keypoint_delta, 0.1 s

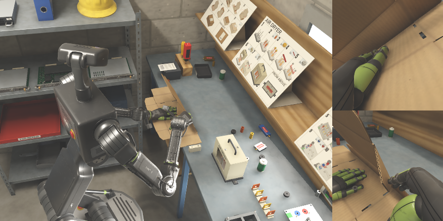R 113 1164 1196, -25 87 42, 68 -15 72, 95, tips 15 -8 124, 20 103 125, 4 102 125, -12 103 122, -28 101 104. L 59 1326 1354, 42 88 20, -79 47 -40, 30, tips 56 -103 75, 26 -143 98, 4 -153 103, -18 -145 98, -40 -123 85. Base. Camera 2121, 3 67 74, 100 -4 0

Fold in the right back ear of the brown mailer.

R477520494504504491503498503t500500500i503505496m500500500r500500500l500500500 L501507500504495505482511493t499500501i501502501m501505505r499500500l500500500 B500500500
